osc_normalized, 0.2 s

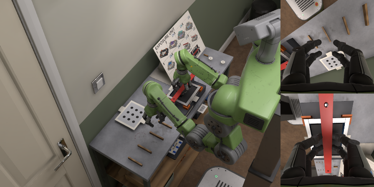R 456 -156 121, 0 0 -100, 100 -1 0, 19, tips 18 -17 146, 18 18 146, -18 18 146, -18 -17 146. L 455 129 150, 0 -1 -100, 50 86 -1, 30, tips 19 23 146, 18 -23 146, -18 -23 147, -18 23 147. Base. Camera -134 942 1562, 41 -50 -76, -82 -56 -7

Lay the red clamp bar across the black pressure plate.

[-0.002, -0.004, -0.064, 0.000, 0.000, 0.000, 0.93, 0.000, 0.000, 0.000, 0.000, 0.000, 0.000, 0.000, 0.000, 0.000, 0.000, 0.000, 0.000, 0.000, 0.000, 0.000, 0.000, 0.000, 0.000, 0.52, 0.000, 0.000, 0.000, 0.000, 0.000, 0.000, 0.000, 0.000, 0.000, 0.000, 0.000, 0.000, 0.000, 0.000, 0.000]
